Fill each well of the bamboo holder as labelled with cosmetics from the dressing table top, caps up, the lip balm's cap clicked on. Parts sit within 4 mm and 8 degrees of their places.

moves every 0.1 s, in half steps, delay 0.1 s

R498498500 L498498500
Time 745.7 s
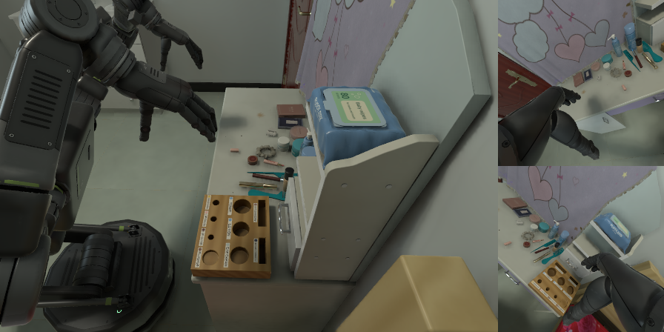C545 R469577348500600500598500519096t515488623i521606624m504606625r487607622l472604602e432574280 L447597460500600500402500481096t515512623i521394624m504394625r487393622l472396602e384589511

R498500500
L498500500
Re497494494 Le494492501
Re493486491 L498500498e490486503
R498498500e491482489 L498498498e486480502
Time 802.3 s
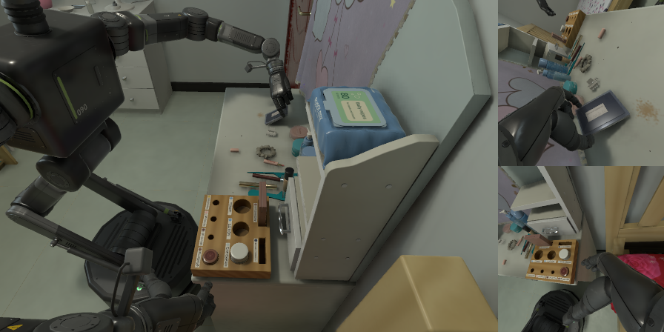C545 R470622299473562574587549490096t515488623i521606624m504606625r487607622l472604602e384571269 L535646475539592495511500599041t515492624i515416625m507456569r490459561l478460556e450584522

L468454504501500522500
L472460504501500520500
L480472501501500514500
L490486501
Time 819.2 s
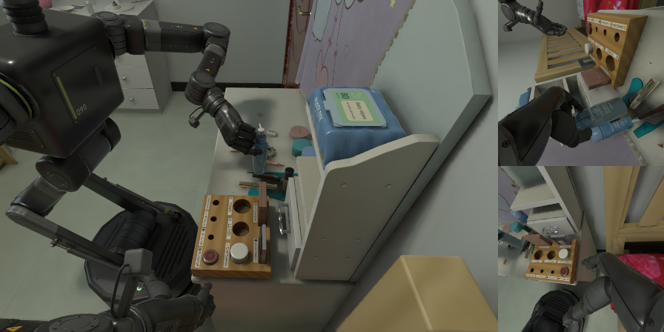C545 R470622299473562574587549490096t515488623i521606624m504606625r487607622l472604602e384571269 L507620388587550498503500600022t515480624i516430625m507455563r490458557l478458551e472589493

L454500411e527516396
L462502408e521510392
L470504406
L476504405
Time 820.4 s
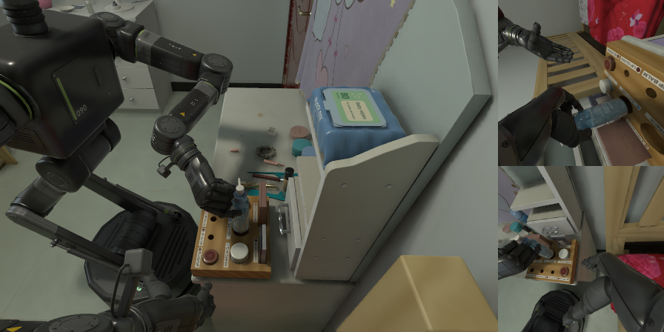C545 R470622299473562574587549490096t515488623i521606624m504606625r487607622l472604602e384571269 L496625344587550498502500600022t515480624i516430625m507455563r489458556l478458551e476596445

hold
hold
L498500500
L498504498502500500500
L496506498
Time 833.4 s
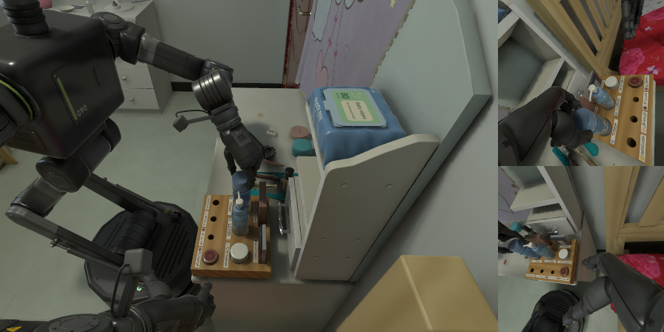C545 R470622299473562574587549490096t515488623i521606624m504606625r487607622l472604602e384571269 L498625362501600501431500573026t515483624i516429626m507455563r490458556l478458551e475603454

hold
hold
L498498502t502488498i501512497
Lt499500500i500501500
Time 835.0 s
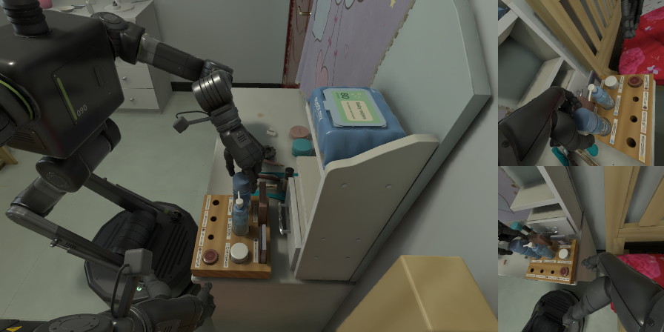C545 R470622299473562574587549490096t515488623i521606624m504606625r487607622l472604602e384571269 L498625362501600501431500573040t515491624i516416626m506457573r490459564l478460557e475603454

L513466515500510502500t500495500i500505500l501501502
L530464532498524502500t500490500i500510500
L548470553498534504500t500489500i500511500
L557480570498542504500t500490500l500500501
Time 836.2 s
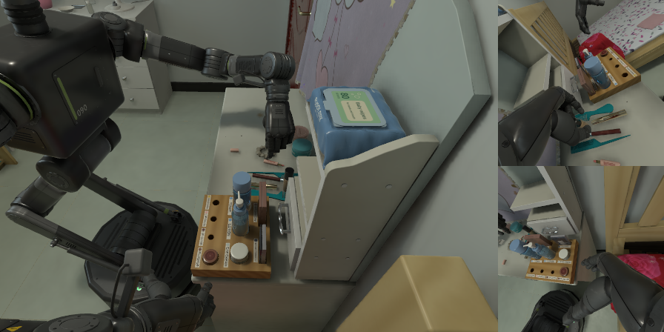C545 R470622299473562574587549490096t515488623i521606624m504606625r487607622l472604602e384571269 L517630395494600501495499600016t515475624i516432625m506457574r490460566l479461559e473603475

L525572569498542504500
L526568562500538502500
L521558547500530502500
L514546529500520500500
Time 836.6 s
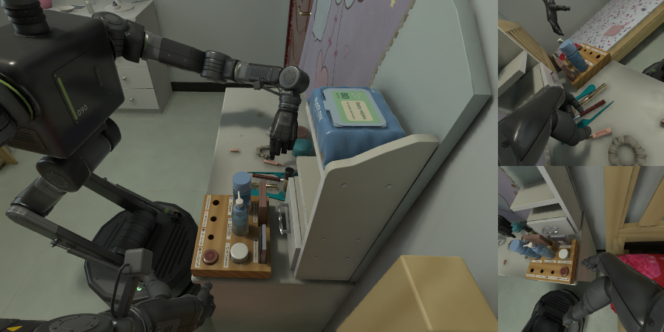C545 R470622299473562574587549490096t515488623i521606624m504606625r487607622l472604602e384571269 L522644409492600502524500597018t515476625i515430625m506456575r490460566l479461560e473605474

L505530514500510500500
hold
hold
hold
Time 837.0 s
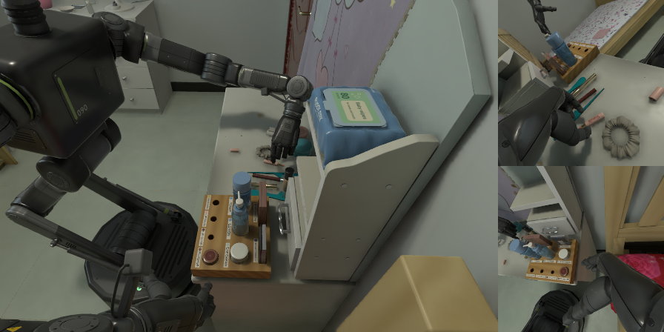C545 R470622299473562574587549490096t515488623i521606624m504606625r487607622l472604602e384571269 L524652413491600503534501594018t515476625i515430625m506456575r490460566l479461560e473605471

hold
hold
L502510502
L502520504
L502524502
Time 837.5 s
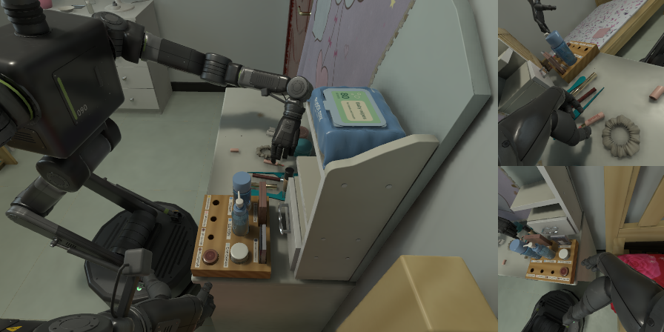C545 R470622299473562574587549490096t515488623i521606624m504606625r487607622l472604602e384571269 L525653413491600503533500594018t515476625i515430625m506456575r490460566l479461560e473605471

L500522502t500495500i500502500
L498518502t500493500i500504500
L498516502
L498508500t500494500i500504500
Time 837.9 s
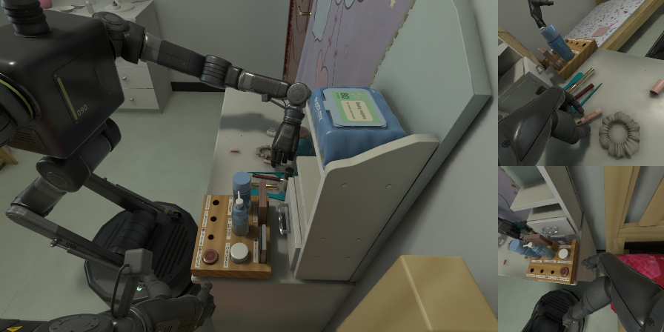C545 R470622299473562574587549490096t515488623i521606624m504606625r487607622l472604602e384571269 L525658413491600503533500594011t515471625i516433625m506457575r490460566l479461560e473606469

L498504498t500495500i500504500
Lt500495500i500504500
Lt500495500i500505500
Lt500495500i500505500
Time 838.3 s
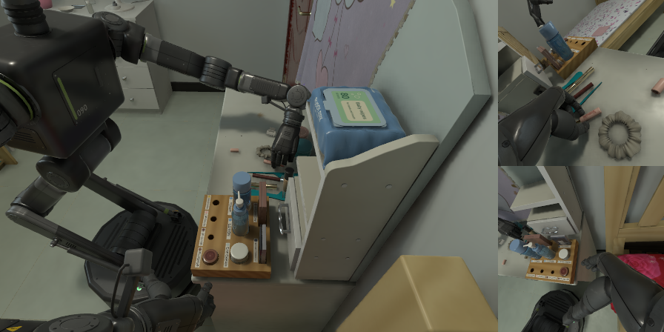C545 R470622299473562574587549490096t515488623i521606624m504606625r487607622l472604602e384571269 L525659413491600503533500594004t515465625i516437625m506457575r490460566l479461560e473607468

Lt500499500i500503500
Lt500495498i500504498m500500499r500500499l500500499
Lm500500497r500500497l500500498
Lt501493498i501505499l500500497
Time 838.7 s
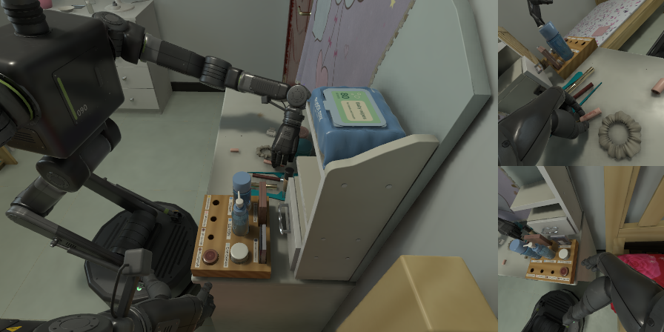C545 R470622299473562574587549490096t515488623i521606624m504606625r487607622l472604602e384571269 L525659413491600503533500594002t515464625i515439625m506456574r490460566l479461559e473607468

Lm500500497r500500497
Li501506499m500500497r500499498l500499498
L496490498500500496500m500500497r500499498e501494508
L494474494500500494500e499494520
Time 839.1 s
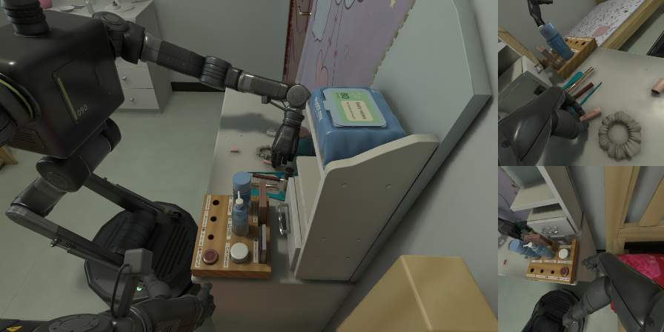C545 R470622299473562574587549490096t515488623i521606624m504606625r487607622l472604602e384571269 L525659413492600503533500594001t515463625i516439626m506456570r490459562l479460556e473607468

L485460483497498484500e494502536
L472456466494496474500e484516553
L455452455492494464500
L445452452491494460500
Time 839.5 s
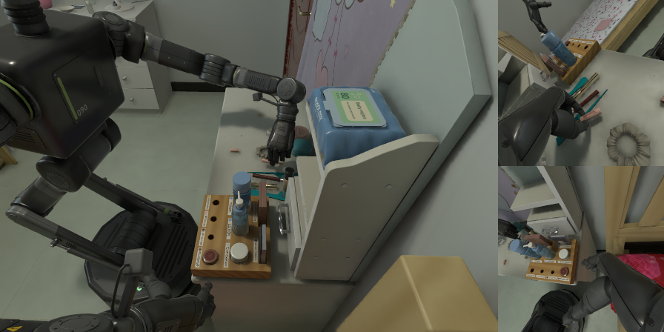C545 R470622299473562574587549490096t515488623i521606624m504606625r487607622l472604602e384571269 L522651407505600501532498595001t515463625i516439626m506456569r490459561l478460556e471607476

L441452452491494456500
L439454452491494456500
L435458454491494458500
L433460456489494459500
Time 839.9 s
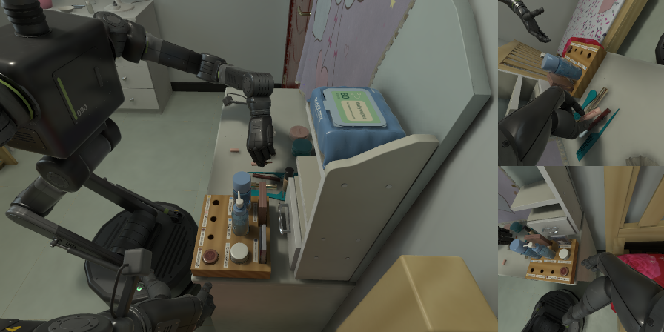C545 R470622299473562574587549490096t515488623i521606624m504606625r487607622l472604602e384571269 L511642397534594497526494596001t515463625i516439626m506456569r490459561l478460556e467611486

L429466459491494456500
L429468461491494456500
L429472459491494456500
L431478457491494456500
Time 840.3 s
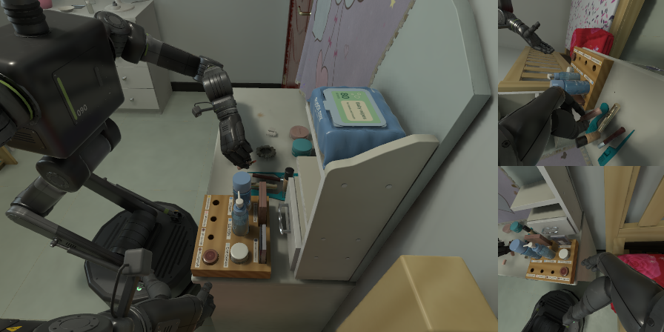C545 R470622299473562574587549490096t515488623i521606624m504606625r487607622l472604602e384571269 L499635389560580494519493598001t515463625i516439626m506456569r490459561l478460556e463615488

L433484452491494456500
L436488448491492456500
L440496442491492456500
L446502437491492456500
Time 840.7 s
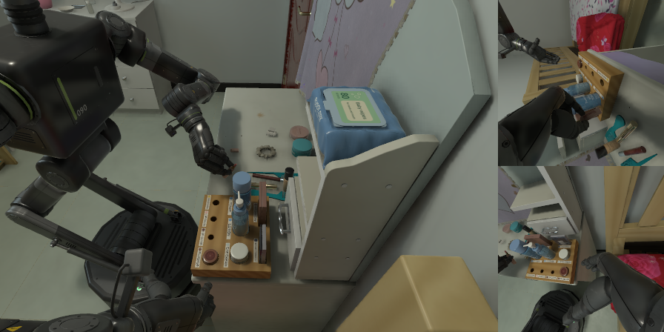C545 R470622299473562574587549490096t515488623i521606624m504606625r487607622l472604602e384571269 L486632378581558493513494599001t515463625i516439626m506456569r490459561l478460556e459624480

L455510433491494456500
L461516428491494456500
L471522428491494456500
L479526425491494456500
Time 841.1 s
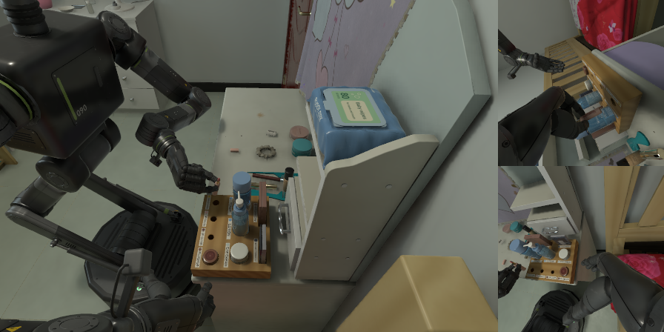C545 R470622299473562574587549490096t515488623i521606624m504606625r487607622l472604602e384571269 L478634362596529495506497600001t515463625i516439626m506456569r490459561l478460556e449637462

L486526437493494462500
L491524458496496474500
L497520480497500486500
L502510494
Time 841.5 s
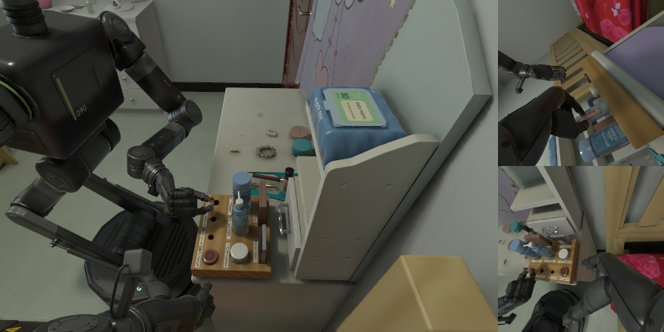C545 R470622299473562574587549490096t515488623i521606624m504606625r487607622l472604602e384571269 L476638353599510498502499600001t515463625i516439626m506456569r490459561l478460556e444641454

hold
L500498502
hold
hold
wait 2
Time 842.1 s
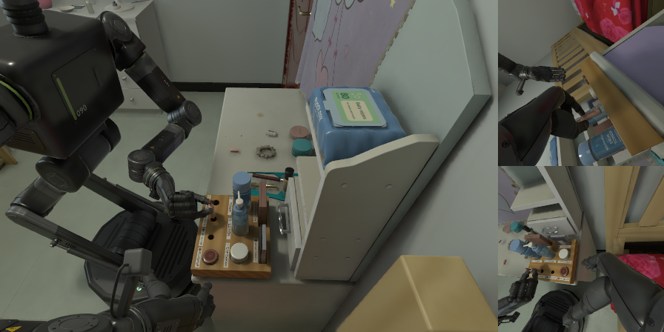C545 R470622299473562574587549490096t515488623i521606624m504606625r487607622l472604602e384571269 L476639352600509497503500600001t515463625i516439626m506456569r490459561l478460556e443641454

L500500502
L502504502496500500500
L502508504
L500510504496498500500e500498500
L500508502e500498498
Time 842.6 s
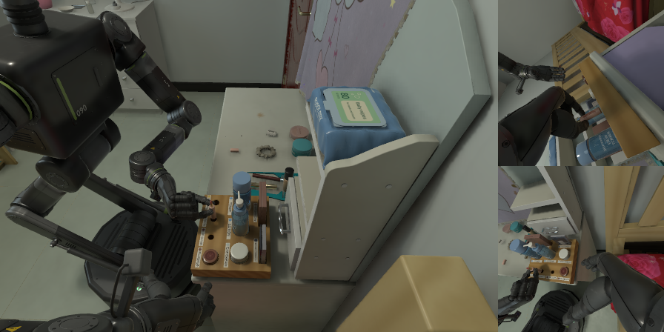C545 R470622299473562574587549490096t515488623i521606624m504606625r487607622l472604602e384571269 L476640352600509497503502600001t515463625i516439626m506456569r490459561l478460556e443642454

L500506500
L498508502
L498506502
L500506502
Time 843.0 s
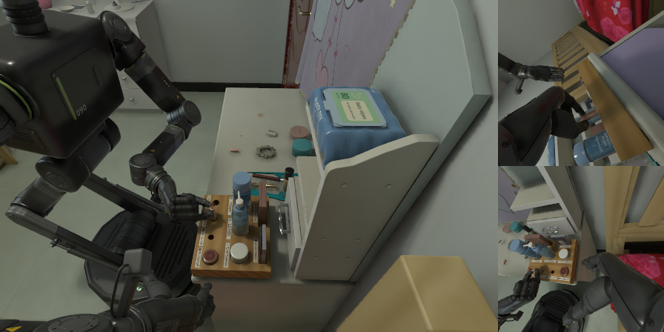C545 R470622299473562574587549490096t515488623i521606624m504606625r487607622l472604602e384571269 L476642352600509497502503600001t515463625i516439626m506456569r490459561l478460556e443642454

L500508502
L498508502500500502500
L498508502500500504500t500495499i501506498m500500499r500500499l500500499
L500508502499502510500
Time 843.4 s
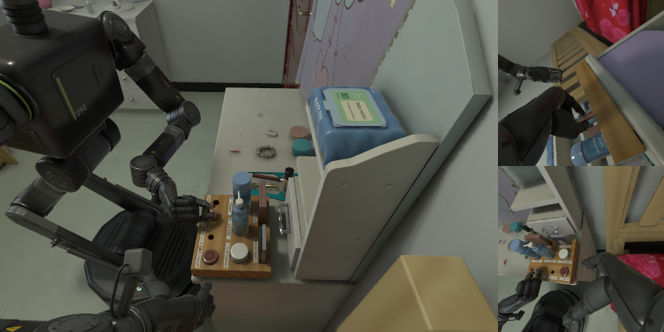C545 R470622299473562574587549490096t515488623i521606624m504606625r487607622l472604602e384571269 L476644352599510497502502600001t515464625i516439626m506456569r490459561l478460556e442642455

L500508502499502514500
L500506502501500518500
L500506502501500520500
L500506502501500522500
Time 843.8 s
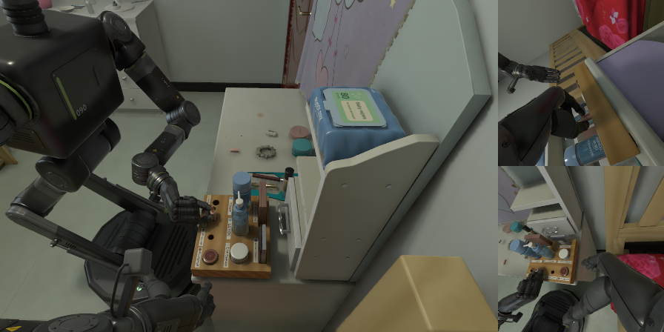C545 R470622299473562574587549490096t515488623i521606624m504606625r487607622l472604602e384571269 L476647352598522497503502600001t515464625i516440625m506456568r490459561l478460555e442642455

L502506502499500522500
L498496502500500498500
L498494502
hold
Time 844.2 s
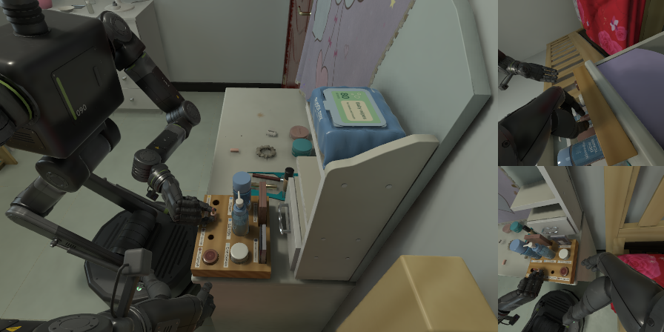C545 R470622299473562574587549490096t515488623i521606624m504606625r487607622l472604602e384571269 L476647352597525497503502600001t515464625i516440625m506456568r490459561l478460555e442642455

hold
hold
hold
hold
L498500502500500504500
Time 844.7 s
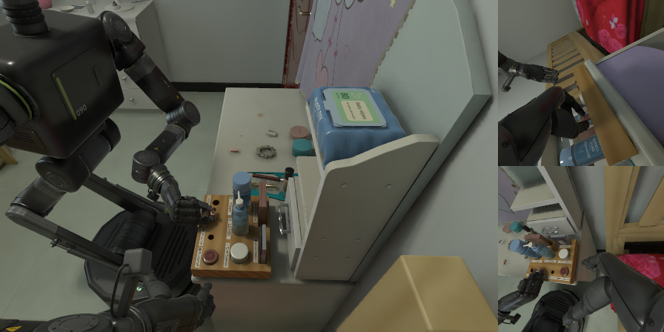C545 R470622299473562574587549490096t515488623i521606624m504606625r487607622l472604602e384571269 L476647352597525497503502600001t515464625i516440625m506456568r490459561l478460555e442642455

L498502502499500510500
L500504502499500514500
L500504502499502516500
L502504502501502516500
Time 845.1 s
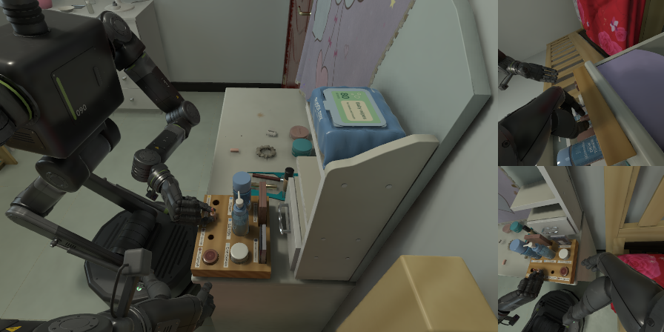C545 R470622299473562574587549490096t515488623i521606624m504606625r487607622l472604602e384571269 L476648352595530496503503600001t515464625i516440625m506456568r490459561l478460555e442642455

L500504502501500514500
L500502500501500510500
hold
hold
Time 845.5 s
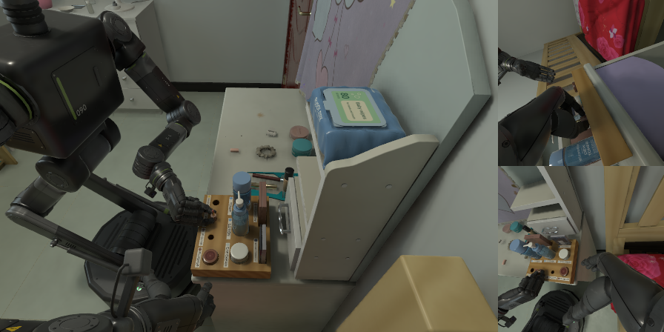C545 R470622299473562574587549490096t515488623i521606624m504606625r487607622l472604602e384571269 L476650352592539496503503600001t515464625i516440625m506456568r490459561l478460555e442642455

hold
Lt500497499i500503499
Lt500499500i500501500
Lt500501500i500499500
Lt500502500i500498500
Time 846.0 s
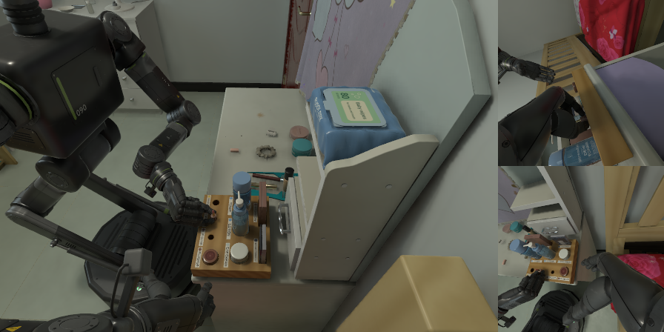C545 R470622299473562574587549490096t515488623i521606624m504606625r487607622l472604602e384571269 L476649352592539496503503600002t515465625i516439625m506456568r490459561l478460555e443642455

Lt500502500i500498500
Lt500503500i500497500
Lt500509500i499492500m500500502r500500502l500500502
Lt500508499i499494500
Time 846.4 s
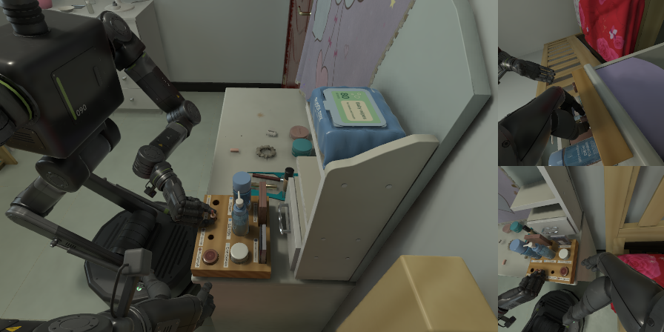C545 R470622299473562574587549490096t515488623i521606624m504606625r487607622l472604602e384571269 L476649352592539496503503600005t515467625i516437625m506456568r490459561l478460555e443642455

Li499497500m500500502r500500504
Lm500500502r500500502l500500502
Lm500500502r500500502
Lm500500502r500500502
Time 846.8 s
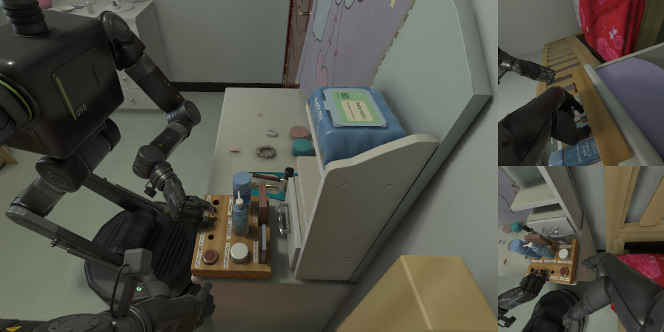C545 R470622299473562574587549490096t515488623i521606624m504606625r487607622l472604602e384571269 L476649352592539496503503600016t514475624i515432626m506456571r490459564l478460557e443642455

Lm500500502l501500501
L498496502m500500502
L494490504m500500502
L486480505l500501501
L475472514
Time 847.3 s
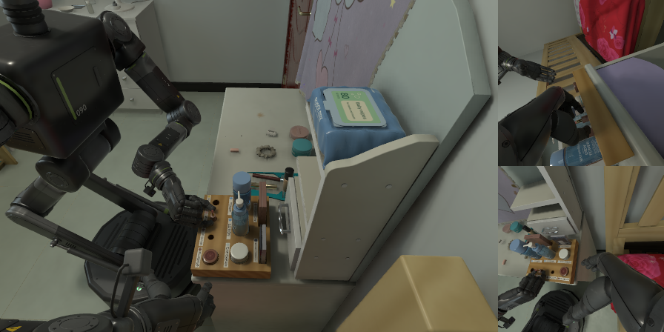C545 R470622299473562574587549490096t515488623i521606624m504606625r487607622l472604602e384571269 L476648352592539496503503600016t514475624i515432626m506457574r490459566l479460559e443642455

L464470530
L472472556500500504500t501501500i500499500e501502538
L497480580500500506500e513492567
L526488596501498508500i500499500e520482591
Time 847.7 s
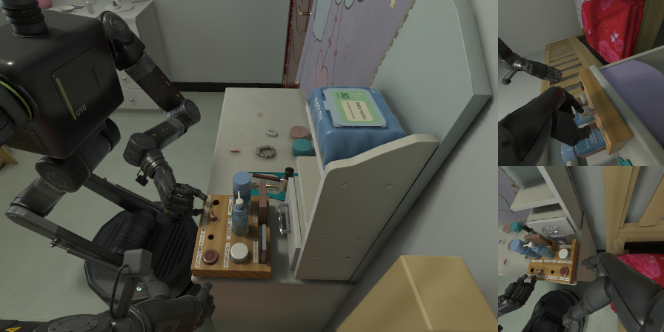C545 R470622299473562574587549490096t515488623i521606624m504606625r487607622l472604602e384571269 L470643360591541496504503600016t515475624i515431626m506457574r490459566l478461559e442642458

L543496603501498510500t500501500e519474603
L549500601501498512500e517466605
L549504599503500514500
L547506599503500514500
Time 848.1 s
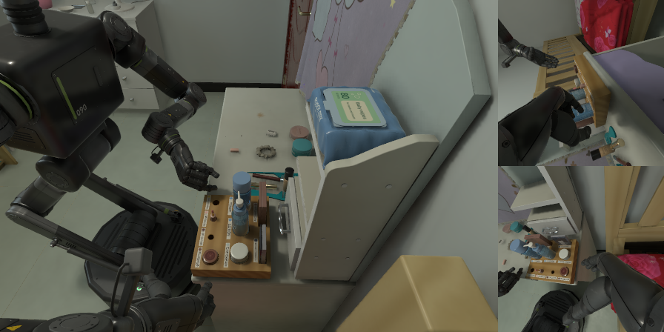C545 R470621299473562574587549490096t515488623i521606624m504606625r487607622l472604602e384571269 L478643379588547496503503600018t515476624i515431626m506456574r490459566l478461560e445638478

L543506601501500514500
L537508602501498514500
L533510604501498514500
L525512607503500514500
